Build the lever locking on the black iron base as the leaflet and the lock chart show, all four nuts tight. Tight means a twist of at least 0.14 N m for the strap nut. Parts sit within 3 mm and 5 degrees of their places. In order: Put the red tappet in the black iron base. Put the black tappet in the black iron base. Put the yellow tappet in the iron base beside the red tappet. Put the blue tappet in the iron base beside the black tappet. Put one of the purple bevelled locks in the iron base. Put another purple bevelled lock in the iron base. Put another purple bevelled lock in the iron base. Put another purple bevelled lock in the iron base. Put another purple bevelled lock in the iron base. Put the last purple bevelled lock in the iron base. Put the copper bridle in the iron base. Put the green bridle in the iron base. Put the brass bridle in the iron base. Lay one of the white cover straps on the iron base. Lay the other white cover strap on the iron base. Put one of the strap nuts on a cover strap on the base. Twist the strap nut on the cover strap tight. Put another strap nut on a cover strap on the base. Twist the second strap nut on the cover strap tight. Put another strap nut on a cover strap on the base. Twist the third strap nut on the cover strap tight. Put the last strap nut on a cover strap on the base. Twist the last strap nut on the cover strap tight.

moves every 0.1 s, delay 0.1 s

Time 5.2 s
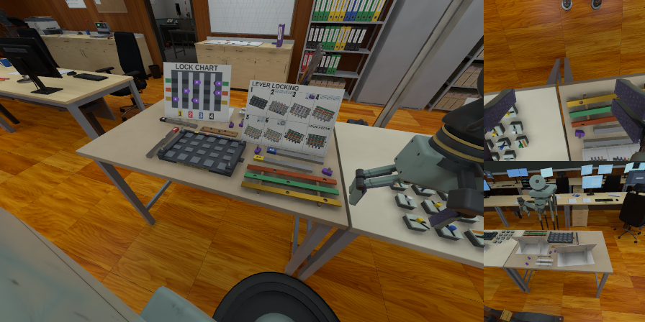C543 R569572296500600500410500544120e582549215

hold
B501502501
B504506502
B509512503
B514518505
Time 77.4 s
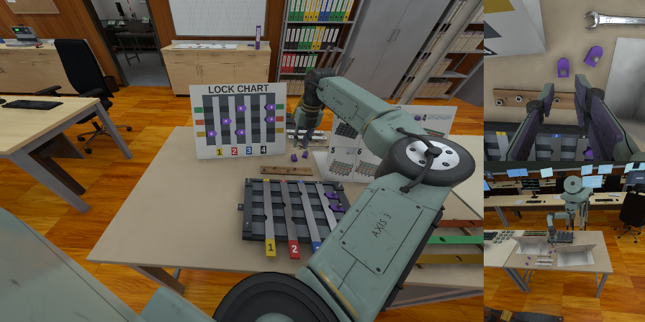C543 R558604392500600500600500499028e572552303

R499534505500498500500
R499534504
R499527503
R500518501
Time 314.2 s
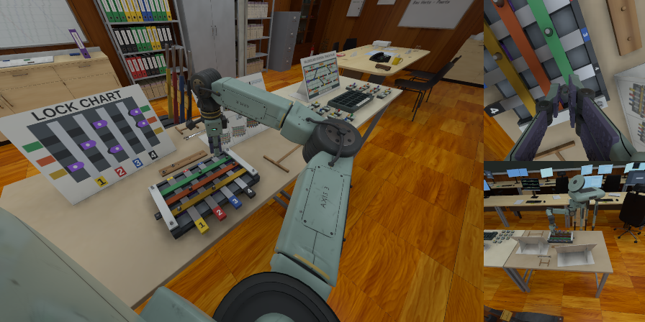C543 R473601375500600500463500593011e547558326

R530500490499446500500e525499483
R531500490499446500500e524498482
R533500490500445499500e525502481
R534500489500447500500e525498478
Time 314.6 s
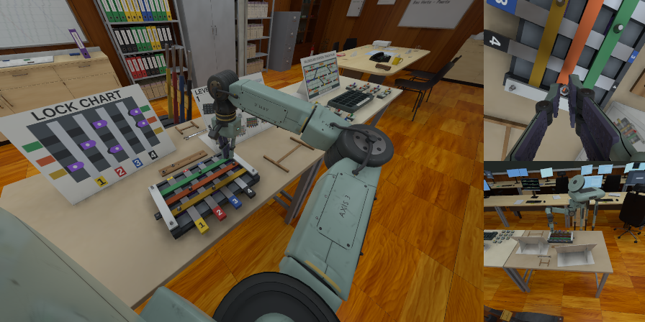C543 R486601371500600500408500539011e558557319

R537501488499448500500e526500476
R538500488499452499500
R534504489500465499500
R525507492500482500500
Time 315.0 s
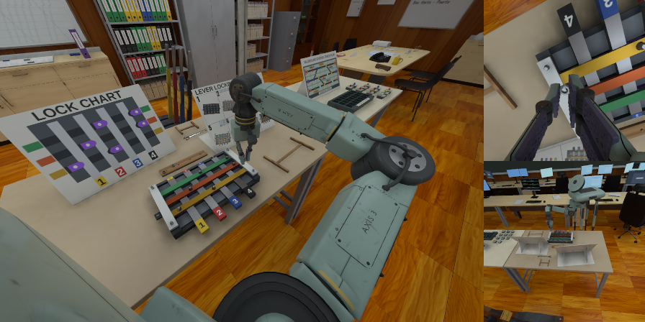C543 R501601366500600500406500466011e569559309

R512505496
R504502499
hold
hold
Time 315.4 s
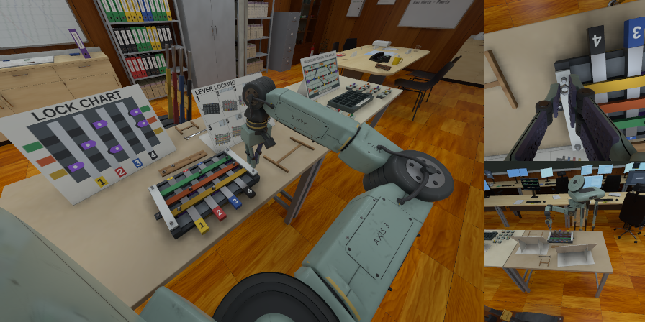C543 R508603364500600500413500451011e574562305

R500511501
R500521501
R500523500
R500517500500499500500
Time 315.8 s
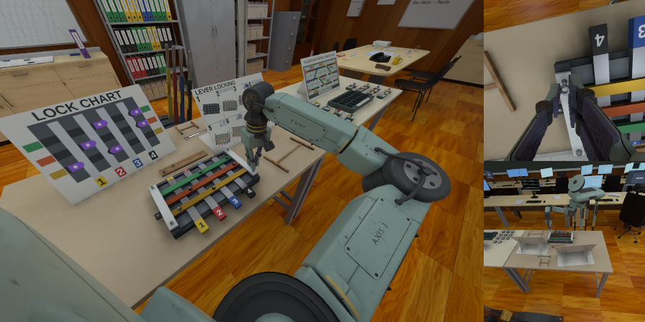C543 R508607364500600500412500452011e574564305

R500508500
hold
hold
R500500500500524500500
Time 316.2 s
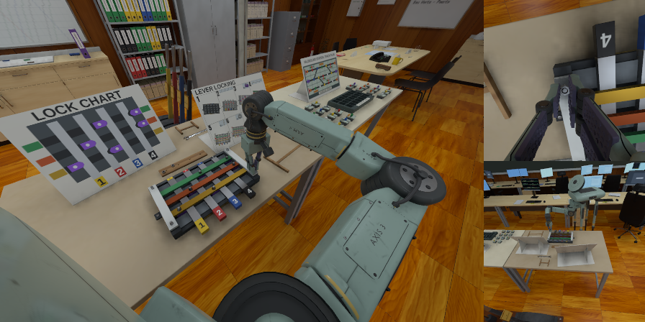C543 R508612364500600500413500451011e575566305

R500500500500547500500
R500500500500557500500
R500500499500557499500
R500500499500558499500
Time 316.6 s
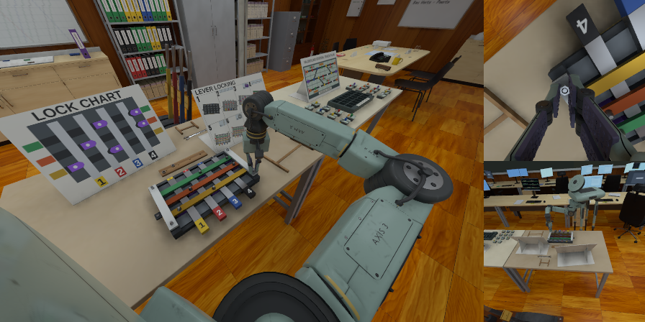C543 R508612364500600500400500502011e575563304

R500500499500558500500
R500500500500557500500
R500500500500557500500
R500500500500559500500
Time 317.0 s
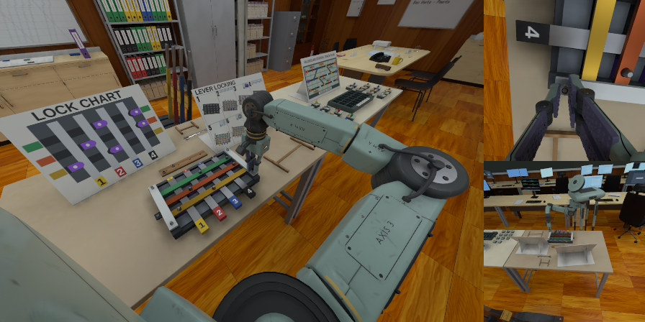C543 R508612364500600500434500575011e574557302

R499500500500559499500
R499500500500557500500e498493498
R500500500500556499500e499498500
R500500500500557499500
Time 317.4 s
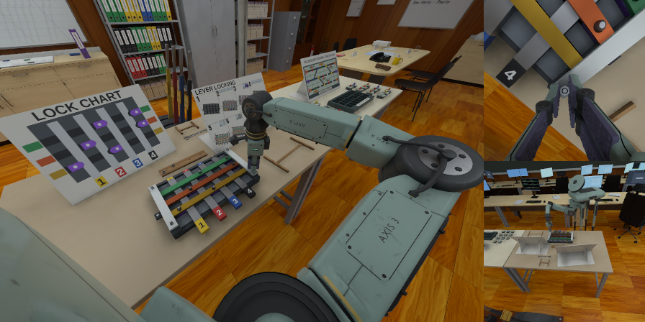C543 R508612364500600500514500599011e573552301

R500500500501559500500e500500500
R500500500501558500500
R500500500500557500500e500502501
R500500500500558500500e500502501
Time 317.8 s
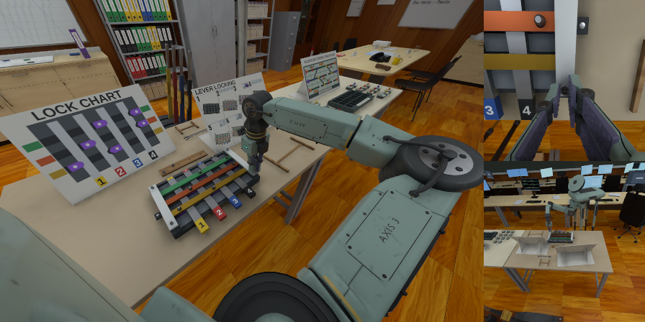C543 R508612364500600500582500557010e573551301

R500500500500558499500e499498500
R500500500500558499500e500502501
R500500500500558499500
R500500500500558499500e500499500
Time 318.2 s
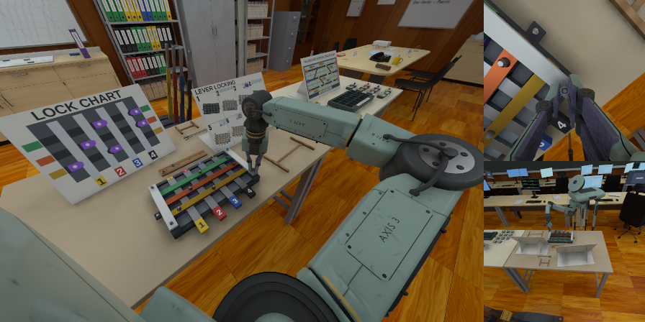C543 R508612364500600500597500477010e573551301

R500500500501558500500e501502500
R500500500500557500500e500500500
R500500500500558499500e500503502
R500500500500558499500
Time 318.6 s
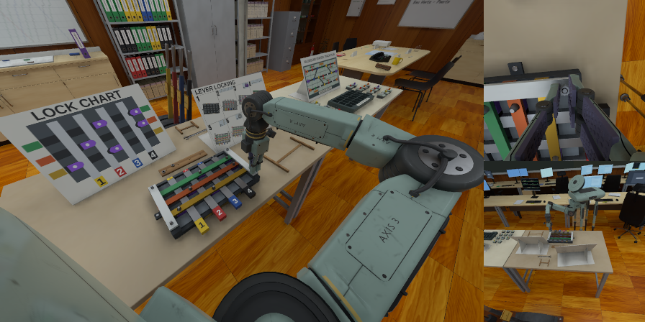C543 R508612364500600500548500412010e573551301

R500500500500555500510e498492498
R500500500500535500508
hold
R500500500500502500500
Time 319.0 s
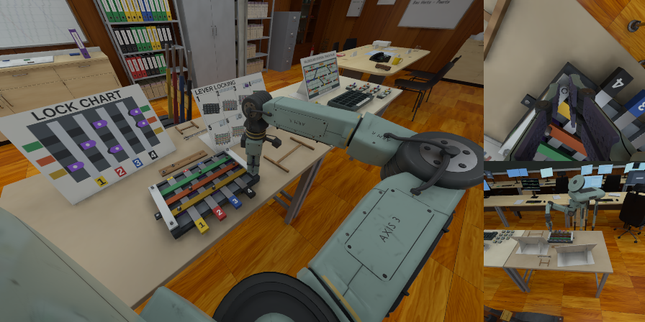C543 R508612364500600500478500403014e572549301

R500499500500496500500
R500499500500475500500
R500499500500452500500
R500500500500441500500
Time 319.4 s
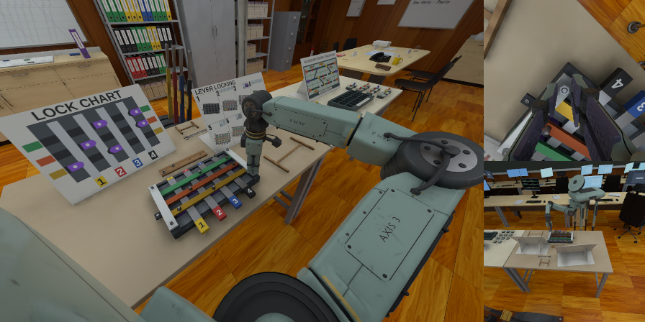C543 R508612364500600500490500400019e572550301

R500500500500439500500
R500500500500438500500
R500500500500439500500e502520506
R499500500500439500500
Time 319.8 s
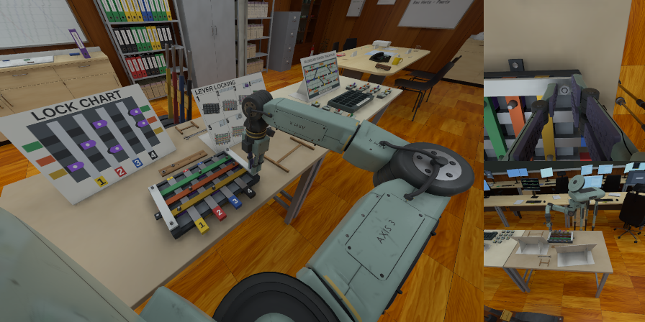C543 R508612364500600500570500429019e574557302

R500501499500437500500
R500500499500438500500
R500500500500437500500
R500500500500438499500e499500501
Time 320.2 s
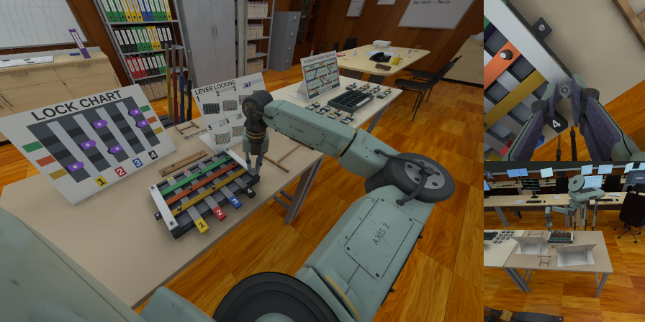C543 R508612364500600500599500510019e575564304

R500500500500439500500e499496500
R500500500499439500500
R500500500500438500500e500504501
R500501500500438500500e500497499
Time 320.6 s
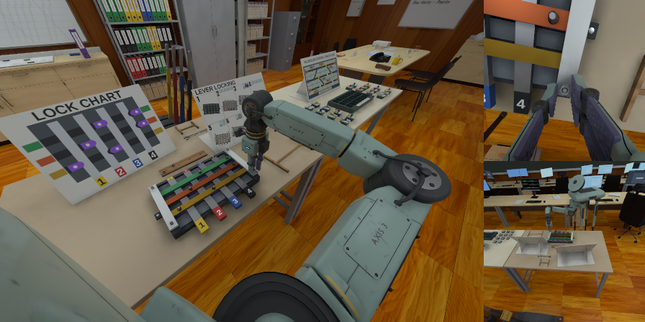C543 R508612364500600500554500584019e575565305

R501500500500437500500
R501499500500439500500
R500500500500439500500e500497499
R500500500500438500500e499493499
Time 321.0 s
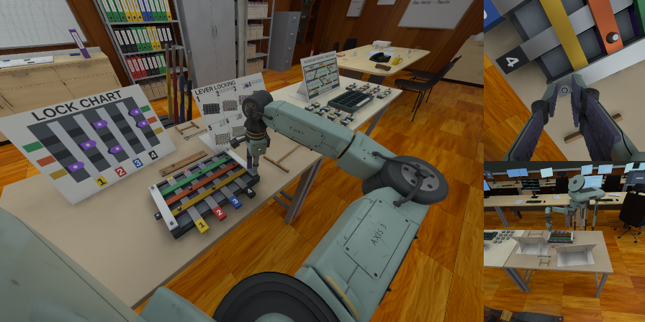C543 R508612364500600500468500595019e575566305

R500500500500438500500
R500500500499439500500e500503501
R500501500499437500500e499496500
R500500500500438500500
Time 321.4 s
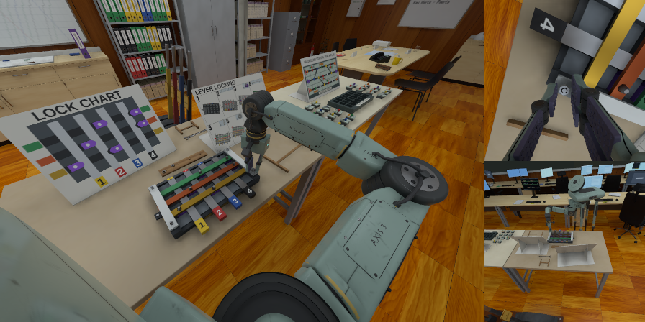C543 R508612364500600500406500535019e575565305

R500500500500443500481
R500500501500462500500
R500500500500486500500
hold
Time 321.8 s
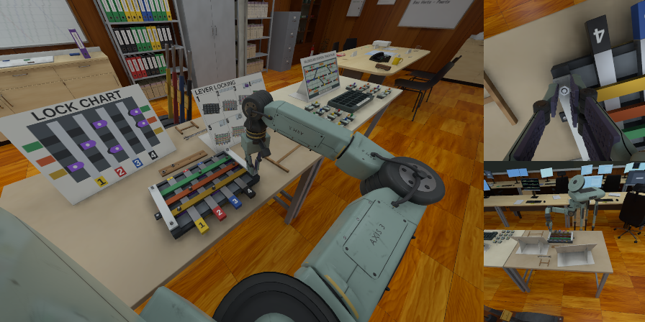C543 R508612364500600500408500460013e575567305

hold
hold
hold
hold
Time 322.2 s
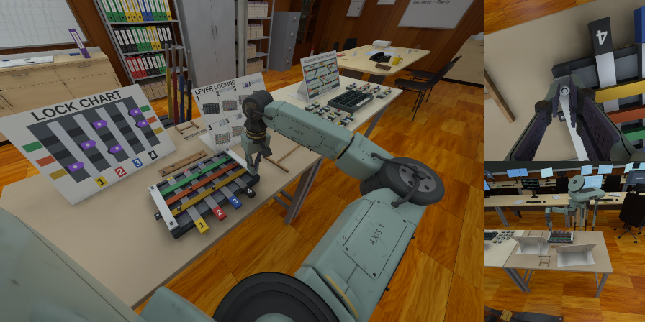C543 R508612364500600500409500458012e575567305

R500499500500504500500
R500499500500525500500
R500499500500547500500
R500499499500559500500
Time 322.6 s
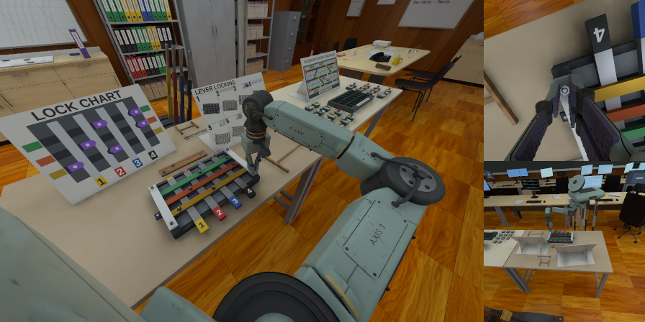C543 R508612364500600500404500471011e575566305

R500499499500562500500
R500499500500563499500
R500499500500562500500
R500500500500562500500
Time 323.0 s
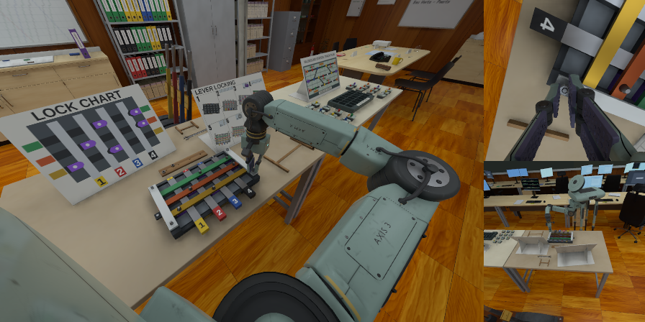C543 R508612364500600500417500555011e574560303

R500500500500562499500
R500500500500562499500
R500500500501562499500
R500499500501562500500e499494498
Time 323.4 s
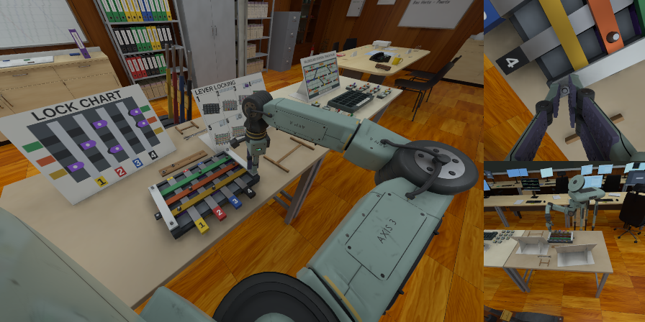C543 R508612364500600499491501600011e573554302

R500499500500562500500
R500499500500561500500e500502501
R500499500500561499500e500502501
R500499500500562499500
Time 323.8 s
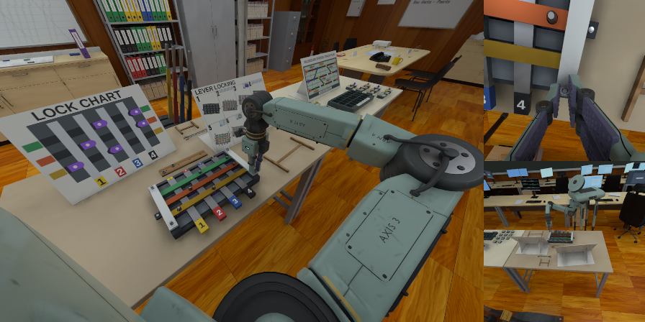C543 R508612364500600500572500569010e573551301

R500499500500562500500e499498500
R500499500500562500500e500499500
R500499500500562499500e501505502
R500499500500562499500e500500500
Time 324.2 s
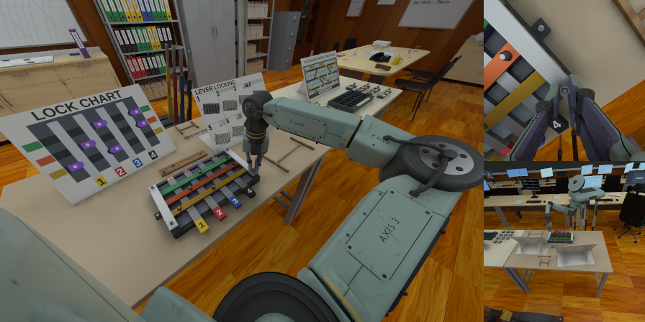C543 R508612364500600500599500487010e573551301

R500499500500563500500e500502501
R500499500500562500500e500500500
R500499500500562499500
R500499500500561499500e500500500
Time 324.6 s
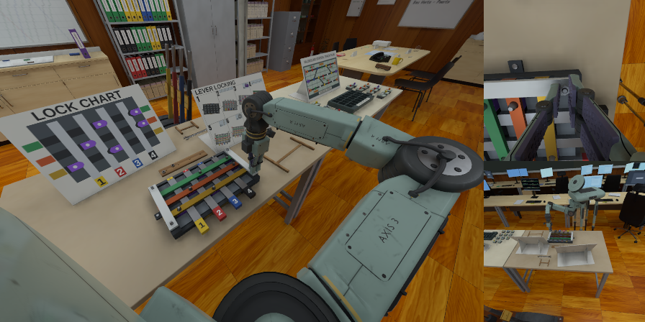C543 R508612364500600500550500414010e573552301

R500499500500557500510
R500499500500537500508
Re499498500
R500500500500502500500
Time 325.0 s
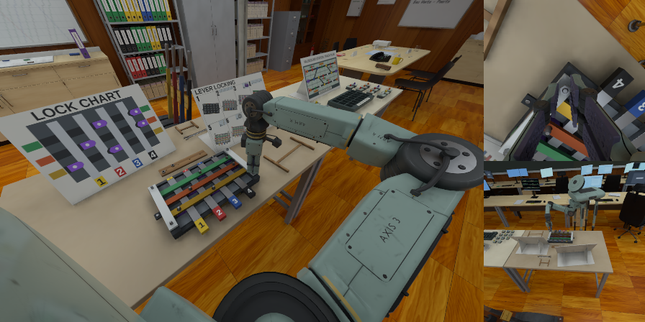C543 R508612364500600500478500402019e572550301

R500501500
hold
hold
R500500500500475500500
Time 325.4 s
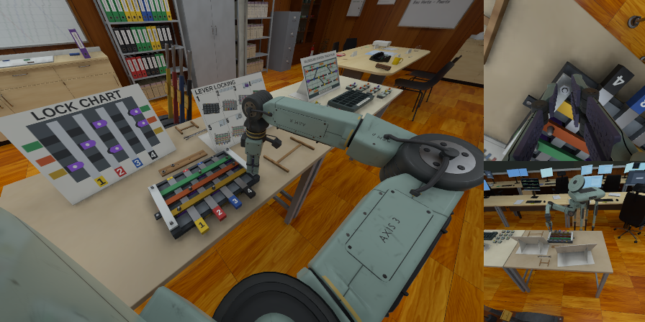C543 R508612364500600500476500403019e573550301

R500500500500450500500
R500500500500439500500
R500500500500438500500
R500501500500439500500
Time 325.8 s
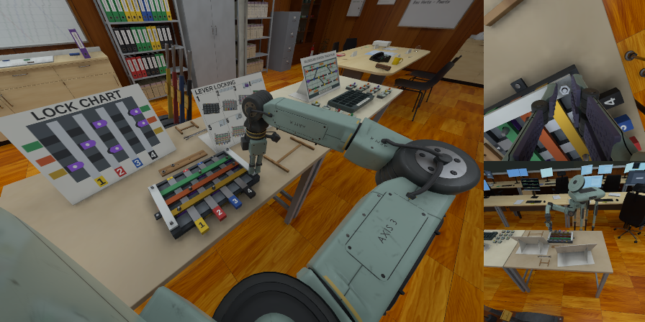C543 R508612364500600500532500405019e574555302

R500500500500439499500e502518505
R500500499500439500500
R500500500500438500500
R500500500500438500500
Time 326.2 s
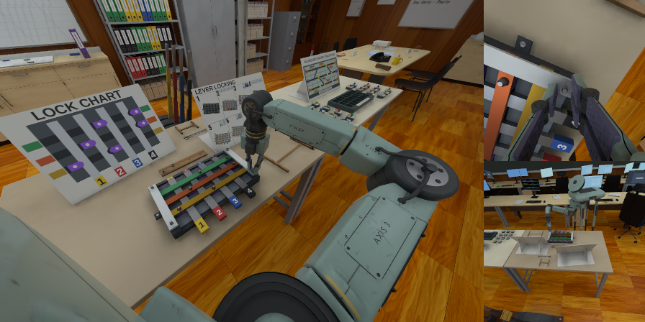C543 R508612364500600500594500466019e575562304

R500500500500439500500
R500500500500439500500e500496499
R500501499500439500500
R500500499500438500500
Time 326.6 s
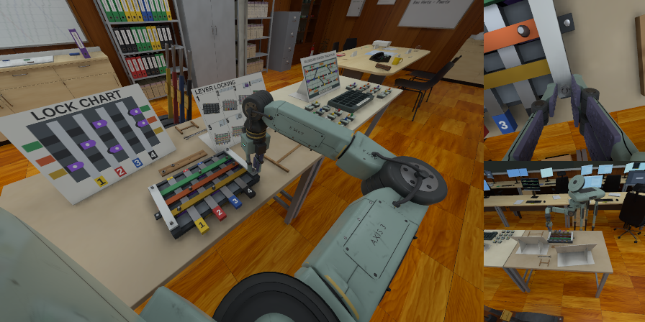C543 R508612364500600500585500552019e575565304

R500500500500439500500e500497499
R500500501500439500500
R500499500500439500500
R500500500500438500500e500503501
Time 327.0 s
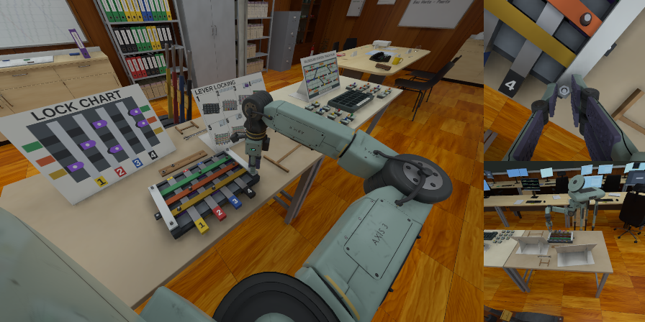C543 R508612364500600500513500599019e575564304

R501501500500438500500e500493498
R501500500500437499500
R500500500500437500500
R500500500499439500500e499497500
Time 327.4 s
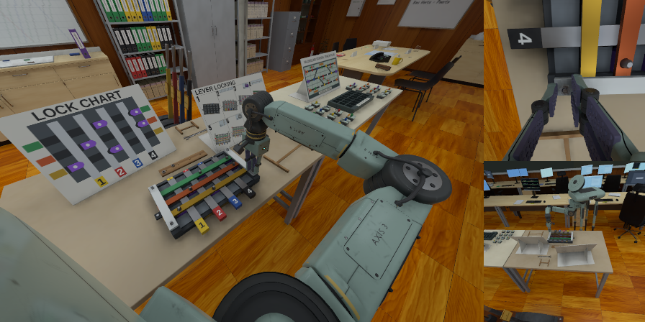C543 R508612364500600500430500571019e575565304

R500500500500438500500
R500499500500439500500
R500500500500441500481
R500501501500464500500
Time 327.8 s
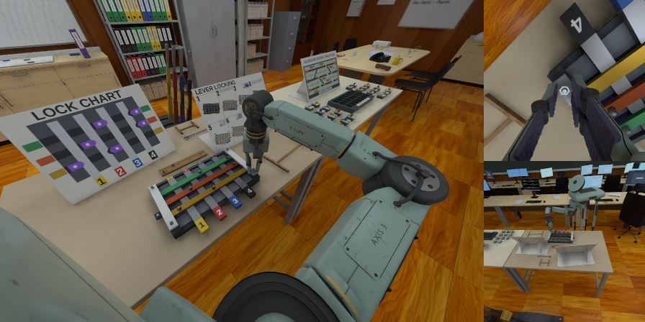C543 R508612364500600500401500489019e575566305

R499500500500487500500
hold
R500500500
hold
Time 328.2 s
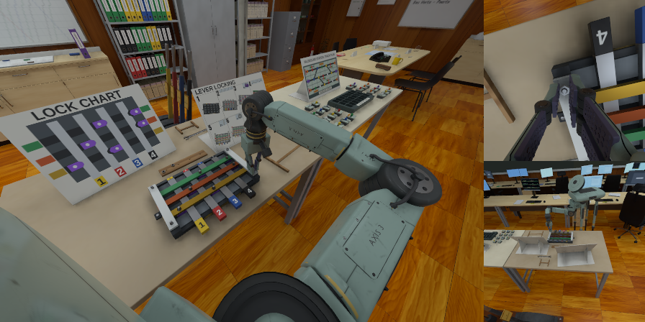C543 R508612364500600500409500458012e575568305

R500500500500500500500
hold
R500500500500504500500
R500500500500525500500
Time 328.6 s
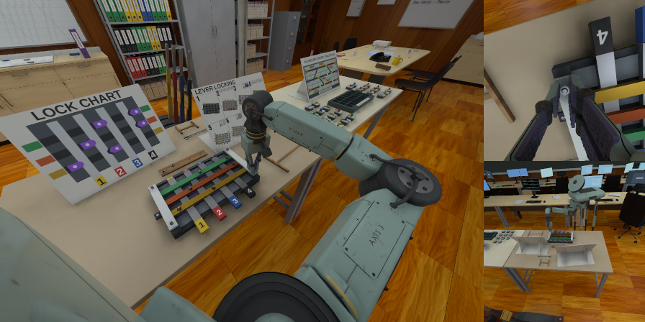C543 R508612364500600500409500458011e575568305

R500500500500548500500
R500500500500559500500
R500500500500562500500e499482496
R500500500500562500500
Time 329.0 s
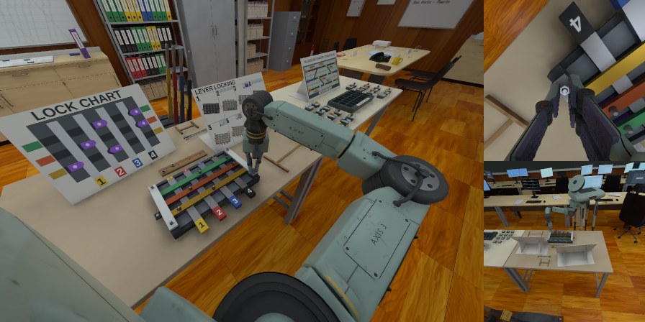C543 R508612364500600500401500514011e575565304

R500500500500562500500
R500500500500561500500
R500500500500561499500
R500500500500562499500
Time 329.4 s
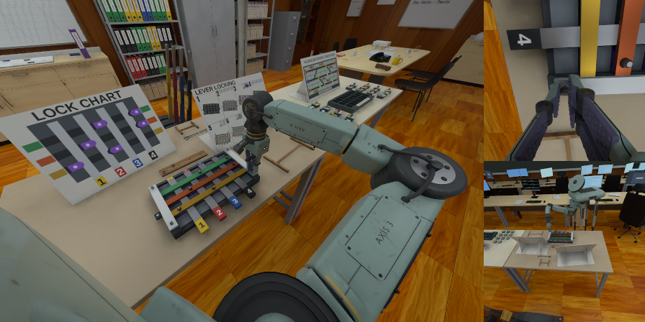C543 R508612364500600500449500586011e574558303

R500500500500562500500
R500500500500562500500e498490497
R500500500500562499500e499498500
R500500500500561499500
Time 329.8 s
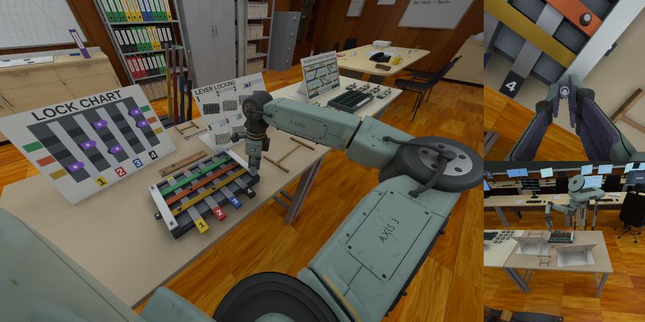C543 R508612364500600500536500593011e573552301

R500500500500562500500e500500500
R500500500500562499500e500500500
R500500500500562499500e500502501
R500500500500563500500e500500500
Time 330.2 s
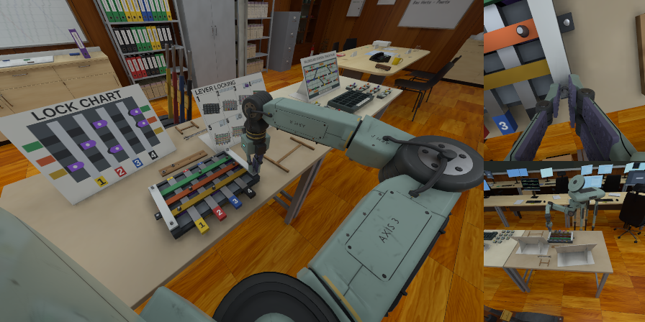C543 R508612364500600500591500542011e573551301

R500500500500562500500e500499500
R500500500500561499500e500502501
R500500500500561499500
R500500500500562500500e500500500
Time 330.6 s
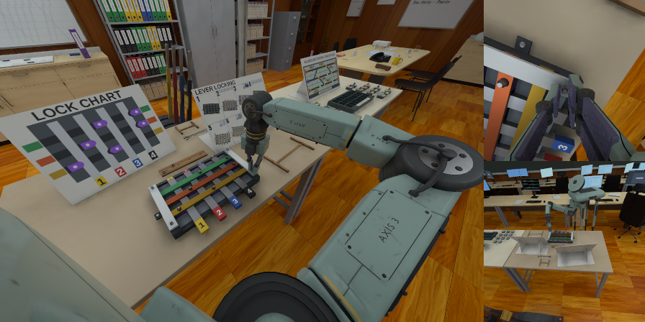C543 R508612364500600500584500445010e573551301

R500500500500562500500e500499500
R500500500500563500500
R500500500500558500510e496486496
R500500500500537500508
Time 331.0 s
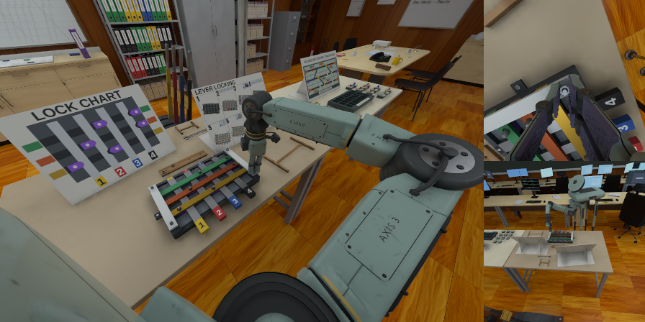C543 R508612364500600500509500400010e572549301

R500500500500514500500
hold
R500499500500496500500
R500499500500475500500
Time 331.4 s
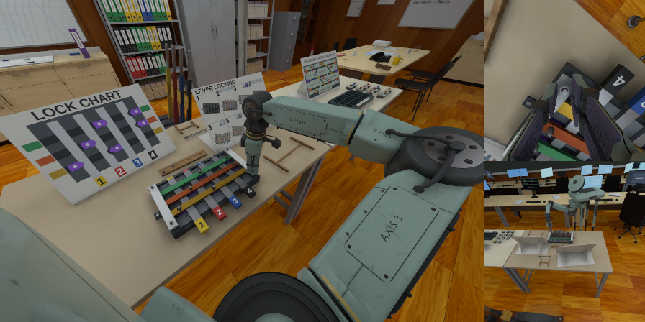C543 R508612364500600500476500403019e572547300

R500500500500452500500
R500501500500440500500
R500500500500438500500
R500500500500439500500e504521506
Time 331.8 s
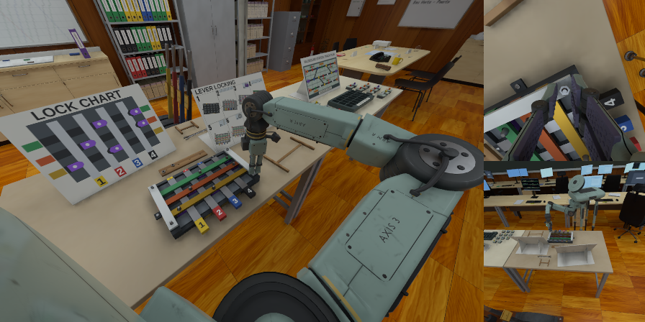C543 R508612364500600500533500405019e573551301

R500500500500438500500
R500501500500437500500
R499500499500438500500
R500500499500439500500
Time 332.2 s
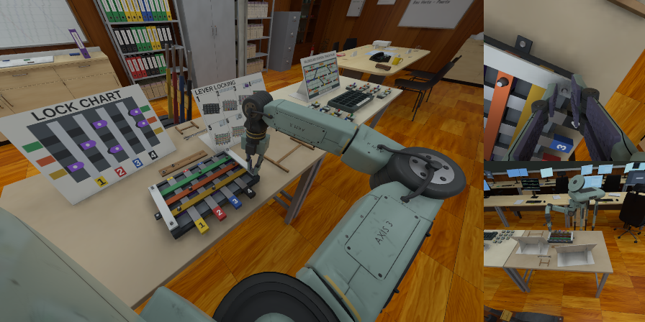C543 R508612364500600500590500456019e574560303

R500500500500438500500
R500501500500438500500
R500500500500438500500
R500500500500437500500e500497499
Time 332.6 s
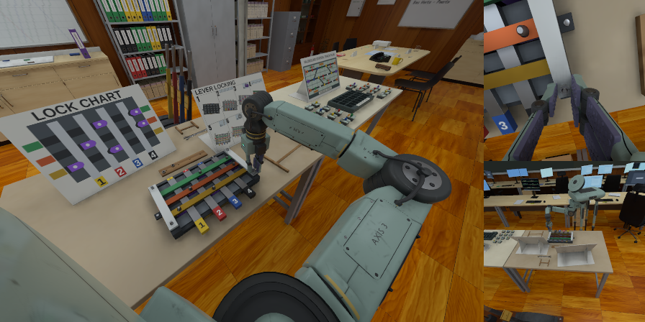C543 R508612364500600500586500552019e575565304

R500500500500439500500
R500500499500438500500
R500500500500438500500e500500500
R501500500500438500500e500496499
